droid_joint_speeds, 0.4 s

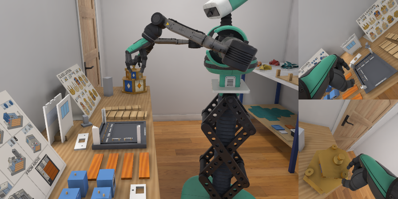R joints 82 59 -78 80 52 -74 63, 602 -423 206, 1 0 -100, 78 -63 1, 20, tips 16 23 125, 15 72 126, 6 44 74, -10 40 66, -22 40 59. L joints 110 100 -86 117 82 -79 25, 398 447 333, -1 0 -100, -99 -15 1, 19, tips 15 -23 124, 15 -70 125, 7 -44 74, -10 -40 66, -21 -39 59. Torso joints 365. Base. Camera 117 1422 513, 22 -93 -30, -98 -22 -2

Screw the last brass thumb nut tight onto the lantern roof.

[-0.02, 0.01, 0.00, 0.01, 0.01, 0.05, -0.03, 0.83, 0.000, 0.007, -0.001, 0.000, -0.006, -0.001, 0.000, 0.000, 0.000, 0.000, 0.000, 0.000, 0.000, 0.000, 0.000, 0.00, 0.00, 0.00, 0.00, 0.00, 0.00, 0.00, 0.81, 0.000, 0.000, 0.000, 0.000, 0.000, 0.000, 0.000, 0.000, 0.000, 0.000, 0.000, 0.000, 0.000, 0.000, 0.000, 0.000, 0.000, 0.000, 0.000]
